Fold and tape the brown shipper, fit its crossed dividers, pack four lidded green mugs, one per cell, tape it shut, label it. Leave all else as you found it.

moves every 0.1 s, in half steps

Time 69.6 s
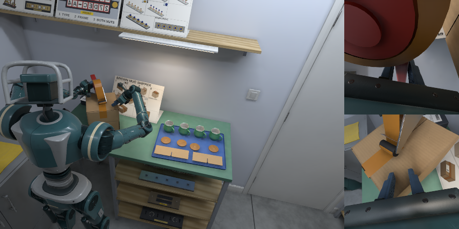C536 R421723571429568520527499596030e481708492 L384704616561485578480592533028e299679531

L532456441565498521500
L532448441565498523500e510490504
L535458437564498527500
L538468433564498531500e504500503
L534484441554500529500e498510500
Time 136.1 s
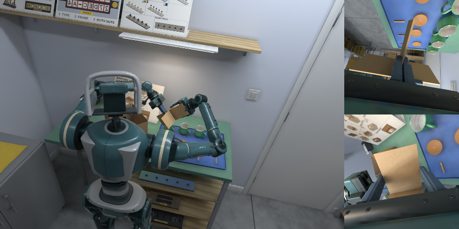C536 R527707538437570533563571468079e581702455 L514709531563571469545500589002e408668524

hold
hold
hold
R502498500
R515484492500500498500
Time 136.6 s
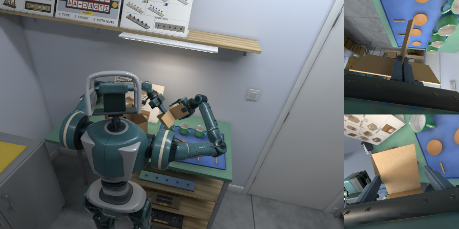C536 R528707537437571533563571468098e581702455 L514709532563571469545500589002e408668524

R533468483 L498500500
R549470472498498489500 L477486504503500507500
R557490465498494477500 L448468509508502515500
R562516456496490463500 L424454516512504522500
R570540449494488450500 L412448517516506527500
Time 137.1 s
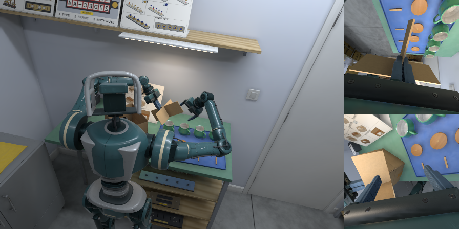C536 R542705529451583529577556470098e585697450 L502702534554580473546499589002e403661523

R576552446494488442500 L406444518515506529500e461434479
R578556444494488440500 L404444518515504529500e462436475
R578554444494488442500 L399454519516504527500e459448477
R576550446494488442500 L395468523515506529500e457460476
R557534461495490457500 L391492522515506529500
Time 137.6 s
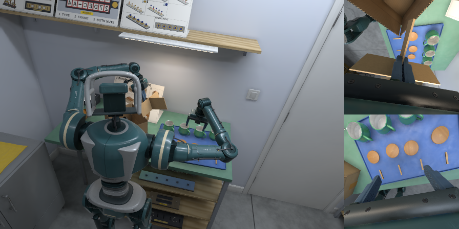C536 R562719514498598522597507478098e589692438 L476690539531594484550498586002e392647517

R532520479496494475500 L389518522515506529500
R512508492498498489500 L391536522515506529500
L393544522515506529500e452496486
L395548523515504529500e452496484
R500500500 L399546521516504527500e454500484
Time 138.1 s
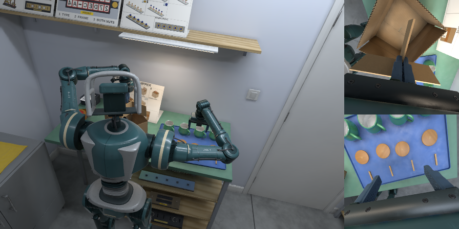C536 R565721513504598520598500480098e589691436 L447700545506600497554500584002e378645513

L431530515511504518500
L471512505505502509500
hold
hold
hold
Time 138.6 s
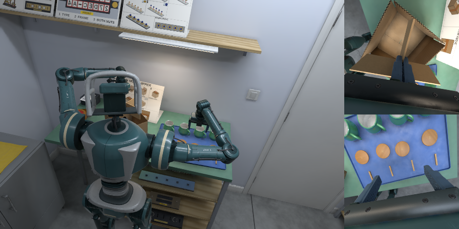C536 R565721513504598520598500480098e589691436 L441703546499600500555500583002e374646512

hold
R500500500 L495542503
L493582505
L493604505
L498600502e500532514
